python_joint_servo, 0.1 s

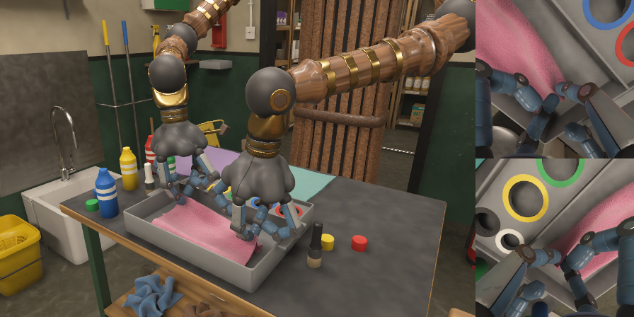R joints 32 49 -83 76 54 -81 43, 720 -96 57, 0 12 -99, 100 0 0, 1, tips 0 1 172, 34 0 132, 1 21 181, -34 0 132. L joints 28 58 -88 65 65 -73 38, 770 115 52, 0 -12 -99, -100 1 0, 0, tips 0 16 182, 35 0 132, 0 -3 172, -34 0 132. Torso joints 503. Base. Camera 1231 398 428, -77 -52 -37, -56 83 0
right.servo_j([0.558, 0.863, -1.447, 1.334, 0.941, -1.422, 0.743])
right.gripper.move(0.001)
right.move_thumb(0.000, 0.001, 0.172)
right.move_index(0.034, 0.000, 0.132)
right.move_middle(0.001, 0.021, 0.181)
right.move_ring(-0.034, 0.000, 0.132)
left.servo_j([0.481, 1.004, -1.540, 1.132, 1.132, -1.282, 0.669])
left.gripper.move(0.000)
left.move_thumb(0.000, 0.016, 0.182)
left.move_index(0.035, 0.000, 0.132)
left.move_middle(0.000, -0.003, 0.172)
left.move_ring(-0.034, 0.000, 0.132)
torso.move(0.503)
base.move(0.000, 0.000, 0.000)

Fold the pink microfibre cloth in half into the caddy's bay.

right.servo_j([0.548, 0.875, -1.435, 1.330, 0.951, -1.432, 0.742])
right.gripper.move(0.000)
right.move_thumb(0.000, 0.004, 0.170)
right.move_index(0.034, 0.000, 0.133)
right.move_middle(0.000, 0.008, 0.175)
right.move_ring(-0.034, 0.000, 0.133)
left.servo_j([0.474, 1.010, -1.532, 1.121, 1.138, -1.285, 0.662])
left.move_thumb(0.000, 0.004, 0.175)
left.move_middle(0.000, 0.003, 0.169)
left.move_ring(-0.034, 0.000, 0.133)
